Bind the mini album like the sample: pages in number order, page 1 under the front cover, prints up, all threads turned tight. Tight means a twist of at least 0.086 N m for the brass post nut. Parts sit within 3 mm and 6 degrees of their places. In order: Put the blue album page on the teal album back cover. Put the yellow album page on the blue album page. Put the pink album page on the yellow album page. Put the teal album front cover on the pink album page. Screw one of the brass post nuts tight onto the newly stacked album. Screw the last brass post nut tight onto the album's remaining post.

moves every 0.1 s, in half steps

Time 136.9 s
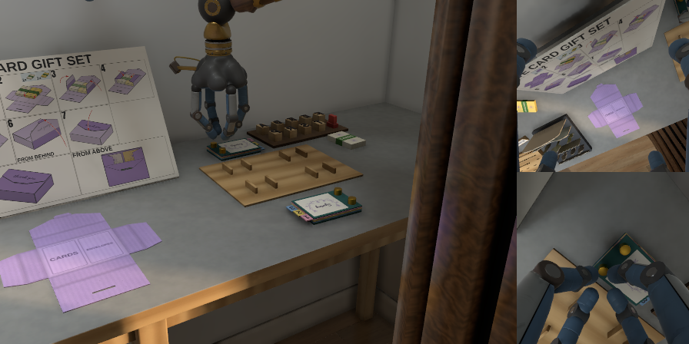C524 R478601539500600500587500549023t500479679i521500679m500521679r479499679e573498510 L409517493500600505567497574195t500610679i610500679m500390679r390500679e506463451

R502504499500462500500t500504500i496500500m500496500r503501500
R502510499500422500500t500505500i495500500m500495500r504501500
R502514499500406500500t500505500i494500500m500494500r505500500
R501514497500406500500t500505500i494500500m500494500r505500500
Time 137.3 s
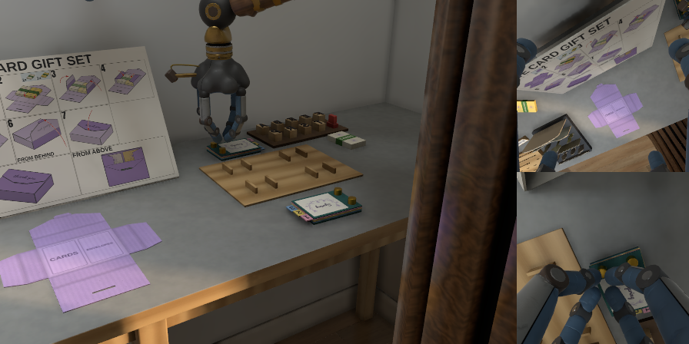C524 R478604540500600500548500588013t500484679i516500679m500516679r483500679e573499510 L409517493500600505567497574195t500610679i610500679m500390679r390500679e506463451

R501512497500406500500t500505500i494500500m500494500r505500500
R499512498500406500500t500505500i494500500m500494500r505500500
R499510498500406500500t500506500i494500499m500493499r505500500
R501508497500406500500t500506500i493500499m500493499r506500500
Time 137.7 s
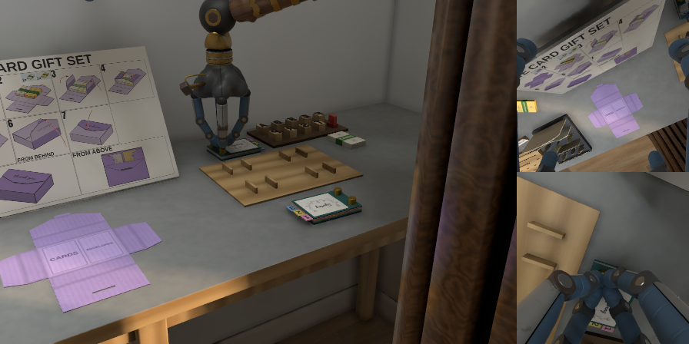C524 R478606540500600500479500598003t500489680i512500681m500512681r487500680e573501509 L409517493500600505567497574195t500610679i610500679m500390679r390500679e506463451

R501508497501408502500t500506499r507500499
R501510497501444502500t500506497i492500496m500492496r507500497
R501510497500490500500t500507497i491500496m500491496r508500496
R499508498502538499500t500508495i489500494m500489494r510500494
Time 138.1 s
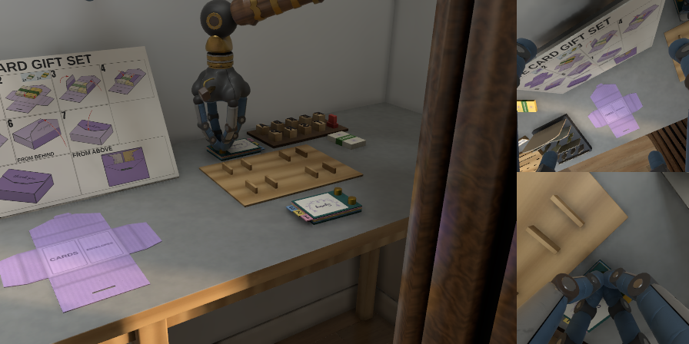C524 R478608540500600500452500588001t500490681i511500681m500511681r488500681e573503509 L410517493500600505567497574195t500610679i610500679m500390679r390500679e506463451

R499510498502576499500t500518489i474500484m500474484r525500484
R501510497500594500500t500524485i467500477m500467477r532500478
R501512497500598500500t500532477i455500463m500455463r544500464
R501514497500600500500t500531478i456499464m500456464r542499466
